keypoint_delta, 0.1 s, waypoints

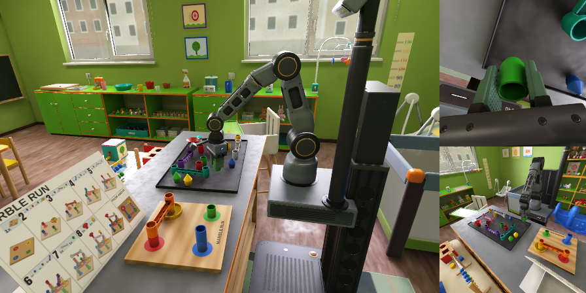R -29 499 973, 0 100 0, -41 0 91, 32. Base. Camera 624, -1 40 92, 100 4 0

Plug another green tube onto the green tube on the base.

R488500396486500528512501469 B500500500
